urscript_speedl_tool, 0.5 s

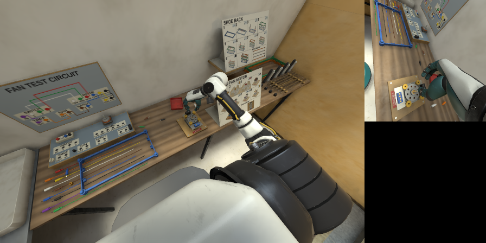R 56 541 473, 0 100 0, -97 0 25, 30, tips 15 24 124, 24 69 125, 6 69 125, -10 40 66, -21 39 60. Base. Head -29 55. Camera 1553, 0 82 57, 100 0 0

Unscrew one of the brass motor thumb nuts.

speedl(in_tool([0.030, -0.008, 0.137, 0.00, 0.00, 0.45]), a=5)
rq_move(175)
set_thumb([0.000, 0.000, 0.000])
set_index([0.000, 0.000, 0.000])
set_middle([0.000, 0.000, 0.000])
set_ring([0.000, 0.000, 0.000])
set_little([0.000, 0.000, 0.000])
set_base([0.000, 0.000, 0.000])
set_head([0.00, 0.00])
